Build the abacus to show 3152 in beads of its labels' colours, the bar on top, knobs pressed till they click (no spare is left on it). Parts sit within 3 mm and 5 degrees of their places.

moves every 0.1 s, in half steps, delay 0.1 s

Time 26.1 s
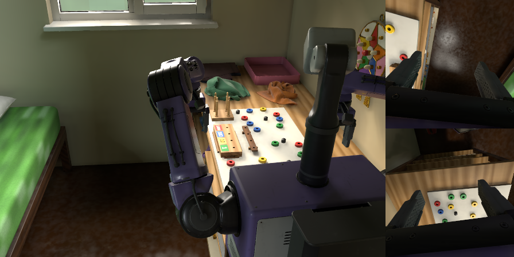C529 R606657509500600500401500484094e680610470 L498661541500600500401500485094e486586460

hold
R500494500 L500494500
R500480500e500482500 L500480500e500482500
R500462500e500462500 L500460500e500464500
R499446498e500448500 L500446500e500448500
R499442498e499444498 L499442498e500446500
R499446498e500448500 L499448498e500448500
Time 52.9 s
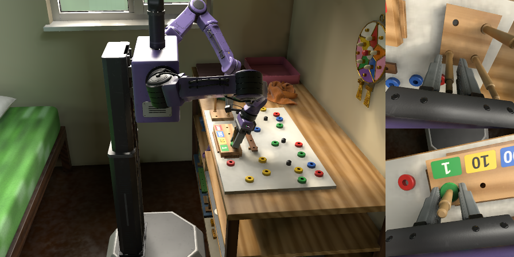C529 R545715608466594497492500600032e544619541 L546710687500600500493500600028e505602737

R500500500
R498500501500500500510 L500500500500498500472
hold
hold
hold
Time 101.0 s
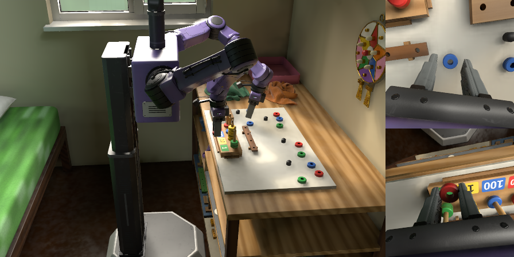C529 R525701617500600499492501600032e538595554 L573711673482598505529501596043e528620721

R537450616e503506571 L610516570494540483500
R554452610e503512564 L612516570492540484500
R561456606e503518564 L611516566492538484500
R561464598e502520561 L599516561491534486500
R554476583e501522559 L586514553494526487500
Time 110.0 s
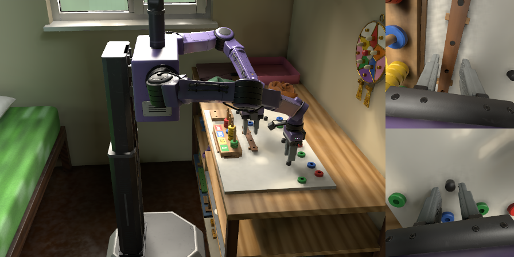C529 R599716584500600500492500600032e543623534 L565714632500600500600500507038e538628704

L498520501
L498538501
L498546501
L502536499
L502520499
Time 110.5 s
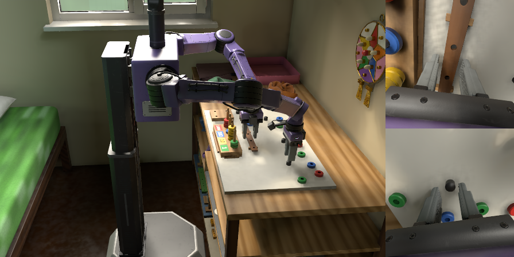C529 R599716584500600500492500600032e543623534 L565721632500600501600500508038e538631703

L500510500
hold
L498500501500502500462
hold
hold
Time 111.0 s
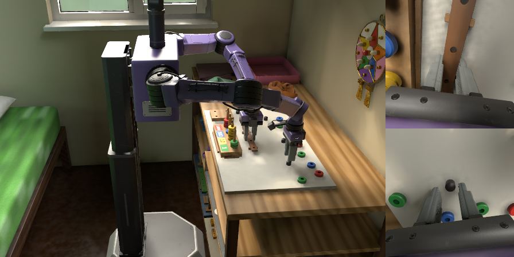C529 R599716584500600500492500600032e543623534 L565722632500600501600500507025e538632703

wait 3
L496476499e499492509
Re499504498 L489450499e494478515
L476420498500498500500e492454520
L463402496e489440523
L450392496e485432524
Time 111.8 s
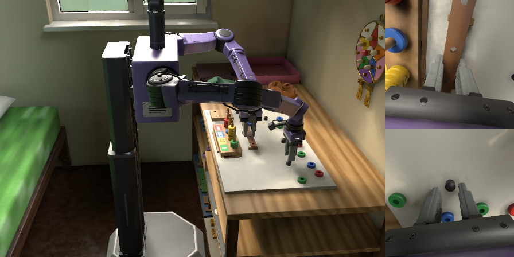C529 R599716584500600500492500600032e543624534 L563713632500600500600500507025e537625706

L444394496
L443408494
L446428495
L454452496499500503500
L465474497
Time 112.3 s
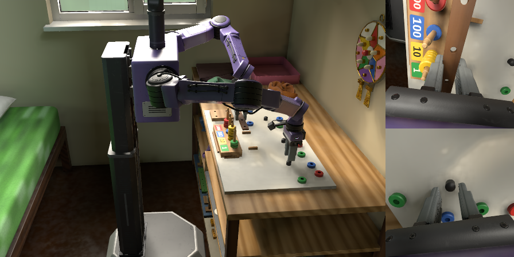C529 R599716584500600500492500600032e543624534 L551693631500600500600500508025e533612709

L480490498
hold
hold
hold
R501520502 L482502498e501504502
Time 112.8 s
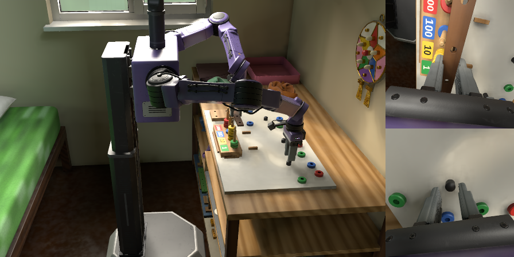C529 R599716584500600500492500600032e543624534 L548691630499600500600501508025e533611709

R501538502 L467506496e500502500
R501546502 L467508496e501504502
R502534499 L483510499
R500520500 L496512499500498500500
L500516500
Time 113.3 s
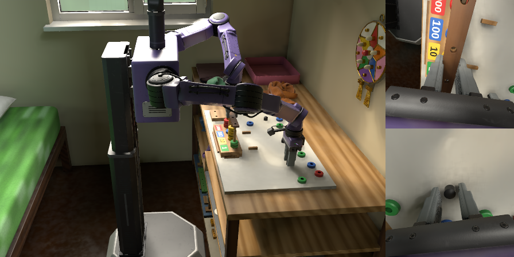C529 R599723585500600500492500600032e544628536 L543693630500600500600500508025e533612709

L500518500
R500500500500502500468 L500518500
L500518500
L500518500
L500514500
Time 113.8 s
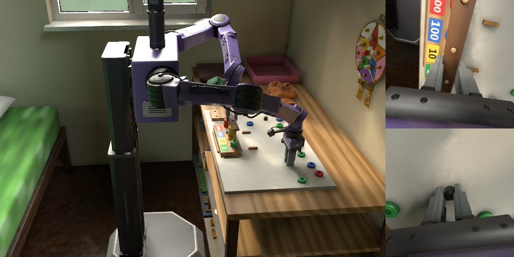C529 R599723585500600500493500600018e544628536 L543697630500600500600500508025e534614709

L500508500
hold
hold
L500502500498500501513
hold
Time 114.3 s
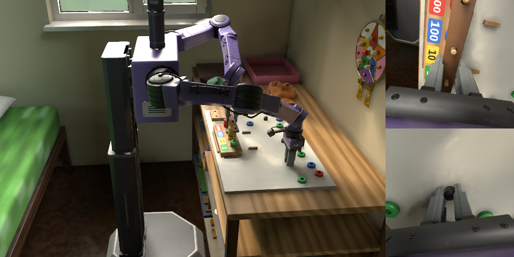C529 R599723585500600500493500600018e544628536 L543698630500600500600500508038e534614708

hold
L500500500499500498500
R498494501 L500496500
R492472503 L501474502
R484446508 L507450508e488478515
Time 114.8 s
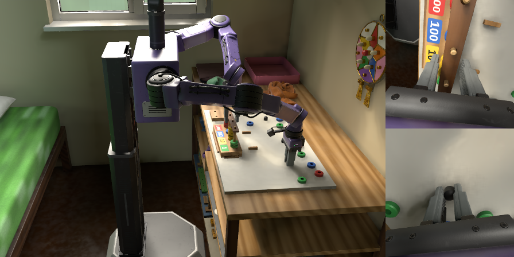C529 R599722585500600500493500600018e544627536 L543697630500600500600500508038e534614709

R456422519 L527436531e477478537
R428412531 L551442557500500500494e469488553
R405414543 L572466581e466502562
R395420546e475434477 L584496592e469518559
R390428548e476438485 L585526596e476534553
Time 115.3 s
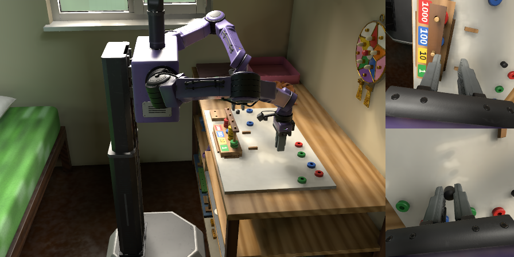C529 R584705591501600500493500600018e539613530 L554687642500600499600500508032e528612719

R388432549e476442491 L587546593e481542542
R386436549e477442500 L581558591e486546534
R384442550e479444507 L580562587502500499500e489546525
R386454549e484450516 L578566587
R391468547e489458523 L578568587
